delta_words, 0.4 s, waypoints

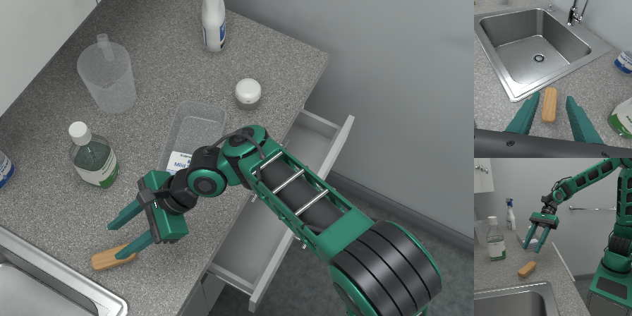R -233 1034 321, -68 70 -23, -33 -1 95, 52. Camera 2054, 0 90 44, 100 0 0

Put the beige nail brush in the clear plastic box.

R left 30 down 86 near 13 ccw 1
